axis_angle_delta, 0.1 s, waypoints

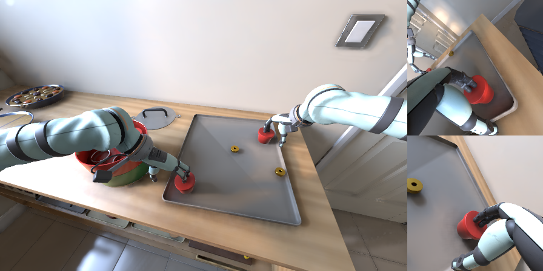R 593 -215 62, -4 -2 -100, 94 34 -5, 69, tips 13 -1 104, 18 80 105, 3 80 104. L 406 120 62, 1 5 -100, -9 99 4, 68, tips 12 1 104, 17 -79 105, 2 -79 104. Base. Head 4 29. Camera 211 7 417, 73 6 -68, 7 -100 -2

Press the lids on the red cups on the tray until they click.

right position: 0.2 0.0 -0.2; rotation: -0.41 0.91 0.05 0.9; gripper: 6.7; thumb: -0.1 0.0 0.0; index: 0.0 -0.1 0.0; middle: 0.1 0.0 0.2
left position: 0.2 0.0 -0.2; rotation: 0.86 0.50 -0.10 1.1; gripper: 6.7; thumb: 0.0 0.0 0.0; index: 0.1 0.0 0.0; middle: 0.2 -0.1 0.1
head: 0.0 0.1
